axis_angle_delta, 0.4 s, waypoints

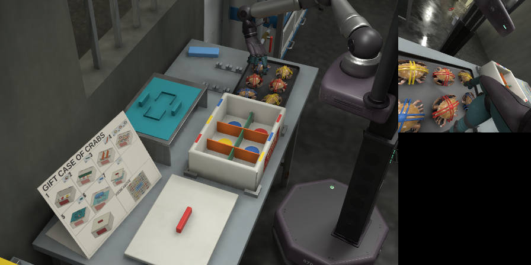R 512 -67 96, 4 10 -99, -91 41 1, 96, tips 15 -9 124, 23 102 126, 6 103 125, -10 40 66, -21 39 60. Base. Camera -289 1613 1429, 40 -61 -69, -83 -55 0

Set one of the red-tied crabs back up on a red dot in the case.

position: 0.1 -0.4 -1.0; rotation: -0.17 -0.22 0.96 1.1; thumb: 0.0 -0.1 0.0; index: 0.0 0.1 0.0; middle: 0.0 0.0 0.0; ring: 0.0 0.0 0.0; little: 0.0 0.0 0.0
